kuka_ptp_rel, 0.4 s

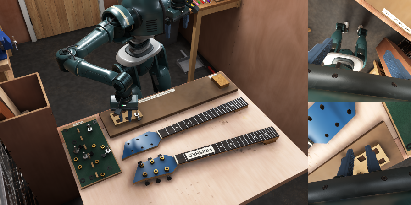R joints 78 84 -73 98 -91 96 -124, 395 -483 1055, -1 -1 -100, -67 -74 1, 25. L joints 117 5 -75 100 -60 101 -79, 284 -52 1245, 0 0 -100, 0 -100 0, 110. Torso joints 465. Base. Camera 1083 -1002 2036, -49 49 -72, 71 71 0

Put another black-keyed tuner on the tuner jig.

R: PTP_REL {A1 -0.14, A2 -3.99, A3 1.47, A4 -20.41, A5 -3.15, A6 0.71, A7 10.12}
L: PTP_REL {A1 0.00, A2 0.04, A3 0.01, A4 0.05, A5 0.01, A6 -0.01, A7 0.02}
